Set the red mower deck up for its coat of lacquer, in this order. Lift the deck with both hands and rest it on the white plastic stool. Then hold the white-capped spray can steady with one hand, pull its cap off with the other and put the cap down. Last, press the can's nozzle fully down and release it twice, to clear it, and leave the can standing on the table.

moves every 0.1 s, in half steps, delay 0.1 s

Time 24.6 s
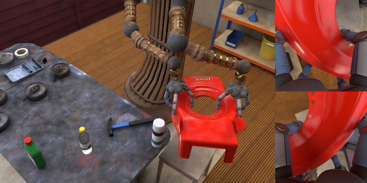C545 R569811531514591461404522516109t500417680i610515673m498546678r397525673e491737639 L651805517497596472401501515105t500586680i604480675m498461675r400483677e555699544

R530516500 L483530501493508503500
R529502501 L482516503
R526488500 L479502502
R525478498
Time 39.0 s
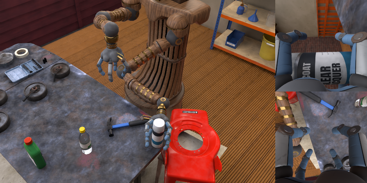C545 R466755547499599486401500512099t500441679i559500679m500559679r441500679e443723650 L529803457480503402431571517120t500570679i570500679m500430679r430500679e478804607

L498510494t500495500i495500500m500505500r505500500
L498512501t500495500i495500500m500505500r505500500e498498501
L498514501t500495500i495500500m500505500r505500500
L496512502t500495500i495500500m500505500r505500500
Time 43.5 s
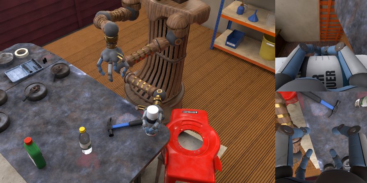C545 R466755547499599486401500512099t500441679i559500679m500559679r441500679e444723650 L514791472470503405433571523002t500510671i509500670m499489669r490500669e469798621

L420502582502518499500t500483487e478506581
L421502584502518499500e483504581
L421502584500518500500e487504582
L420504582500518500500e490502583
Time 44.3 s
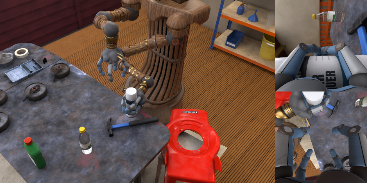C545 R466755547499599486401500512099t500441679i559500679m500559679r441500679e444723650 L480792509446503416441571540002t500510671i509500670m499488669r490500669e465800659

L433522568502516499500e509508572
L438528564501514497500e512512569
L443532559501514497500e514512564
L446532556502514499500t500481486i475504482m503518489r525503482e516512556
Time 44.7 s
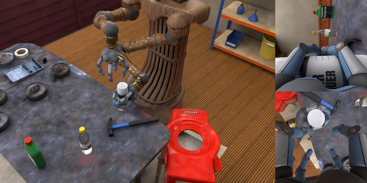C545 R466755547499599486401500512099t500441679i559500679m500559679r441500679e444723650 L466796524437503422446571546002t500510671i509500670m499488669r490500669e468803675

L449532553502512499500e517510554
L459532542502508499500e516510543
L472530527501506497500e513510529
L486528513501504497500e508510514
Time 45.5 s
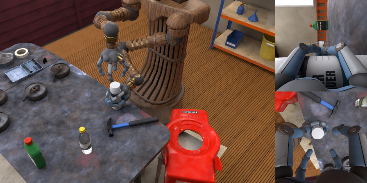C545 R466755547499599486401500512099t500441679i559500679m500559679r441500679e444723650 L455806536431503428451571550002t500510671i509500670m500488669r490500669e472808685

hold
R499514503
R500528504
R501542506
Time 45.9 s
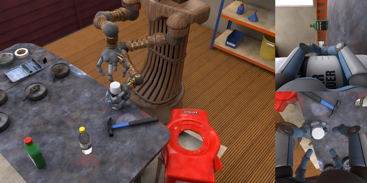C545 R466757548499599486401500511099t500441679i559500679m500559679r441500679e441725651 L455806536431504428451571551002t500510671i509500670m500488669r490500669e472808685

R503552507e468516512 Lt500480484i475505481m503516490
R501554506
R502550504t500503500i497500500m500497500r503500500 L498502501
R500544500t500505500i495500500m500495500r505500500
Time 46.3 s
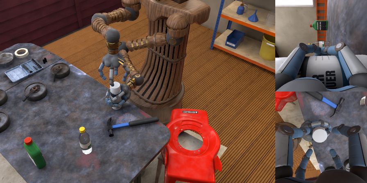C545 R467768549498599486401500512098t500441679i559500679m500559679r441500679e435729652 L455806536431504428451571551001t500510670i509500670m500488669r490500669e472808685

R499540498t500505500i495500500m500495500r505500500
R497538499t500505500i495500500m500495500r505500500
R497538497t500505500i495500500m500495500r505500500 Lt500479484i475506482m504515492r524505482
R498538496t500505500i495500500m500495500r505500500
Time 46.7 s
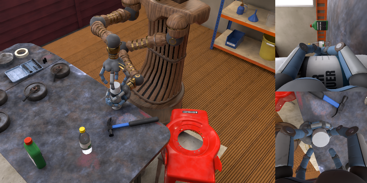C545 R467776549498599486401500511085t500448679i553500679m500553679r448500679e433734652 L455806536431503428451571551002t500510671i509500670m500488669r490500669e472808685

R498538496t500505500i495500500m500495500r505500500
R497534499t500505500i495500500m500495500r505500500e491506504
R497528499t500505500i495500500m500495500r505500500
R499516498t500505500i495500500m500495500r505500500
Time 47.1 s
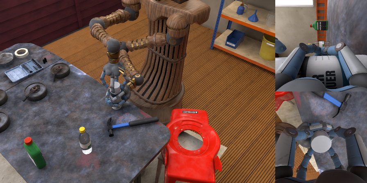C545 R467783548498599486401500512073t500454679i547500679m500547679r454500679e432737652 L455806536431504428451571551002t500510671i509500670m500488670r490500669e472808685

Rt500505500i495500500m500495500r505500500
Rt500505500i495500500m500495500r505500500
Rt500505500i495500500m500495500r505500500 Lt501479483i475506481
Rt500500499i495500500m500495500r505500500
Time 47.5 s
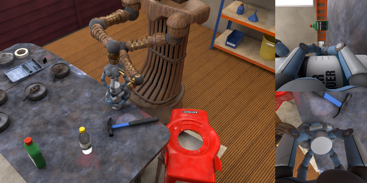C545 R467784548499599486401500512062t500460679i542500679m500541679r459500679e431737652 L455806536431503428451571551002t500510671i509500670m500488670r490500669e472808685

Rt500499500i500500499m500495500r501500500
Rm500495500
Rt500506498i490500497m500492497r510500497
Rt500520491i471500488m500474487r528500487 Lt501478482i475507481r524506483
Rt500531484i457500476m500460475r543500475
Rt500533482i453500471m500456471r547500470
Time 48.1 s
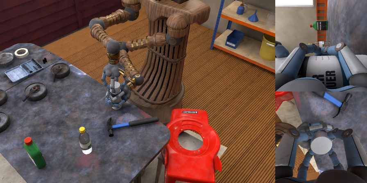C545 R467784548499599486401500511055t500461678i539500678m500536678r462500678e432737652 L455806536431503428451571551002t500510670i509500670m500488670r490500669e472808685

Rt500532483i454500472r546500472 L497504499
R497498499m501456472 L497506499
R497492499i454501472r546499472 L497508499
R499486498 L497510499
R500478500 L499512498t501478481m504514492r523506483
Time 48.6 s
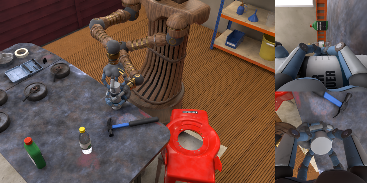C545 R467782548499599486401500511055t500462678i538500678m499536678r462500678e432737652 L455807536431504428451571551002t500510670i509500670m500488670r490500669e472808685

R500482500
R497482497 L499510498
R497478497 Lt501478481i475508481
R497472499 Lt501478482
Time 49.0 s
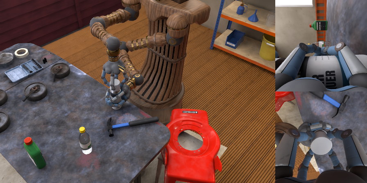C545 R467777548499599486401500511055t500462678i538500678m499536678r462500678e433734652 L455807536431504428451571551002t500509670i509500670m500488670r490500669e472808685

R497468499 L499506498t501477482r523507484
R499466498 Lt501477481
R499466498 L499504498t501477481
R499468498e512474502 L497502499t501477481
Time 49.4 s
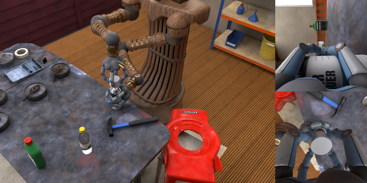C545 R467769548499599486401500511055t500462678i538500678m499536678r462500678e436731651 L455807536431504428451571551002t500509670i509500670m500488670r490500669e472808685

R497478499 Lt501477481
R497488499 L498502501t501477481
R497496499
hold
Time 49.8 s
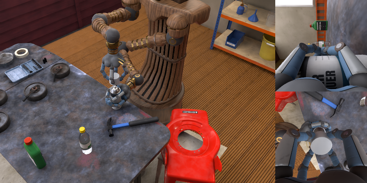C545 R467765548499599486401500511055t500462678i538500678m499536678r462500678e437728651 L455806536431504428451571551002t500509670i509500670m500488670r490500669e472808685

L499502498
hold
Lt501477480m504513493
Lt501476480
R499504498
Ri454502472m502457473
R499502498
hold
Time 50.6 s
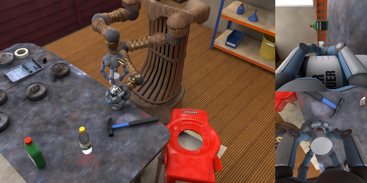C545 R467765548499599486401500512055t500462678i538500678m499536678r462500678e438728651 L455806536431504428451571551002t500509670i509500670m500488670r490500669e472808685

Lt501476480i475509481r523508484
Lt501476480
R490504502500502500500 Lt501476480
R476506506500504500500 Lt501476480
R454508509500506500500 Lt501476480
R432510514500510500500 Lt501476479
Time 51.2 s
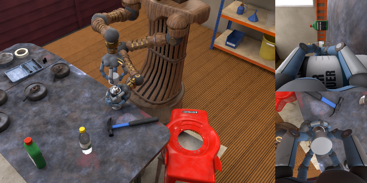C545 R464765549498599486401500514055t500462678i538500678m499536678r462500678e434728653 L455806536431504428451571551002t500509670i509500670m500488670r490500669e472808685

R415512519500512500500e453498531 Lt501476479
R403512522500514500500e449496537 Lt501476479
R400516521502514499500 Lt501476479m504512493r522508484
R402524520502514499500 Lt501476479
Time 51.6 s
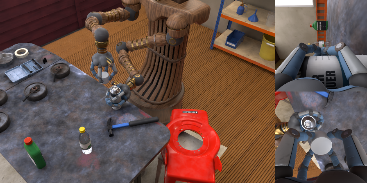C545 R445767554497599486403500523055t500462678i538500678m499536678r462500678e424729660 L455806536431504428451571551002t500509670i509500670m500488670r490500669e472808685

R410538519500514500500 Lt501476479
R418554518500512500500e453522533 Lt502476479i475510481
R434568513500508500500e458528529 Lt502476479m504512494
R452582510500506500500e462538523 Lt502475479
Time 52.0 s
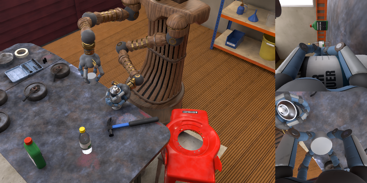C545 R426776558496599487405500532055t500462678i538500678m499536678r462500678e414735667 L455806536431504428451571551002t500509670i509500670m500488670r490500669e472808685

R469590505500506500500e469544518 Lt502475479r522509484
R486594502t500531484i454503471e475544513 Lt502475479
R494594501e480540513 Lt502475479m504513493
R497594499 Lt502475479
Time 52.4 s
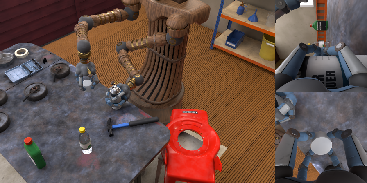C545 R420795559495599487406500535055t500462678i538500678m499536678r462500678e408745669 L455806536431504428451571551002t500509670i509500670m500487670r490500669e472808685

R499590498 Lt502475479r522509485
R497586499 Lt502475479
R500572500 Lt502475479
R500552500e493520505 Lt502475478
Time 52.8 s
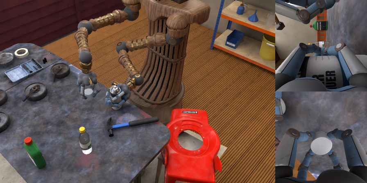C545 R420814559495599487406500535055t500462678i538501678m499536678r462500678e406756670 L455806536431504428451571551002t500509670i509500670m500487670r490500669e472808685

R499536498e496508502 Lt502475478
R499530498 Lt502475478
R499528498 Lt502475478
R500528500 Lt502475478
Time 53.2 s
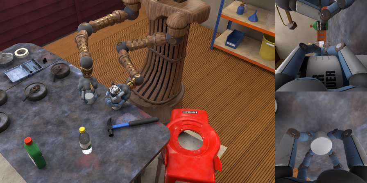C545 R420822559495599487406500535055t500462678i538501678m499536678r462500678e406758670 L455806536431504428451571551002t500509670i509500670m500487670r490500669e473808685

R499518498 Lt502475478
Lt502475478i475511481
Rt500516493i474501488m502476489r526500489 Lt502475478m504512493
Rt500501500i499500500m500499500r501500500 Lt502475478
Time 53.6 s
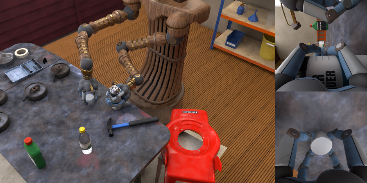C545 R420824559496599487406500535056t500461678i539501678m499537678r461501678e406759670 L455806536431503428451571551002t500509670i509500670m500487670r490500669e473808685

Rt500499500i501500500m500501500r499500500 Lt502475478
Rt500498500i501500500m500501500r499500500 Lt502475478
Rt500498500i501500500m500501500r499500500 Lt502475478
Rt500498500i502500500m500502500r498500500 Lt502475478r521510485
Rt500490500i509500500m500511500r490499500 Lt502474478
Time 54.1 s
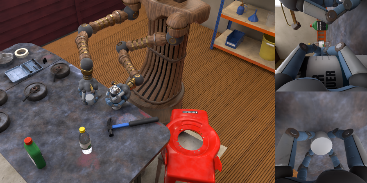C545 R420824559495599487406500535061t500458678i542501678m499539678r459501678e406759670 L455806536431504428451571551002t500509670i509500670m500487670r490500669e473808685

Rt500485500i515500500m501519500r482499500 Lt502474478
Rm501516500r485499500 Lt502474477
Rt500493501m501509501r491500501 Lt502474477
Rr495500501 Lt502474477
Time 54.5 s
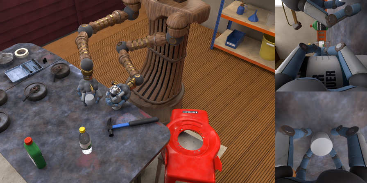C545 R420824559495599487406500535093t500444678i556501678m500556678r444500678e406760670 L455806536431504428451571551002t500509670i509500670m500487670r490500669e473808685

Lt502474477
R497496499 Lt502474477
R498480501 Lt502474477
R500454500r500500501 Lt502474477
